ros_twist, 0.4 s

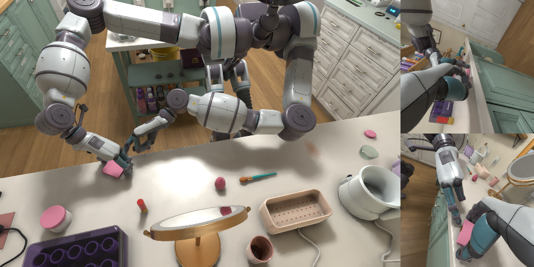R 483 -663 820, 0 0 -100, 53 85 0, 87, tips 22 4 153, 30 112 155, 6 112 154. L 469 -553 816, 60 -20 -77, 0 97 -25, 0, tips 44 -96 117, 40 -136 149, 7 -50 80. Camera 932 -457 1489, -61 16 -77, 22 97 3

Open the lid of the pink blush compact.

right_twist: {linear: {x: 0.000, y: 0.000, z: 0.000}, angular: {x: 0.00, y: 0.00, z: 0.00}}
right_gripper: {position: 0.071}
right_thumb: {thumb_x: 0.000, thumb_y: 0.014, thumb_z: 0.000}
right_index: {index_x: 0.000, index_y: -0.015, index_z: 0.000}
right_middle: {middle_x: 0.000, middle_y: -0.009, middle_z: 0.000}
left_twist: {linear: {x: 0.003, y: -0.003, z: -0.024}, angular: {x: 0.00, y: 0.00, z: 0.00}}
left_gripper: {position: 0.000}
left_thumb: {thumb_x: 0.000, thumb_y: 0.000, thumb_z: 0.000}
left_index: {index_x: 0.000, index_y: 0.000, index_z: 0.000}
left_middle: {middle_x: 0.000, middle_y: 0.000, middle_z: 0.000}
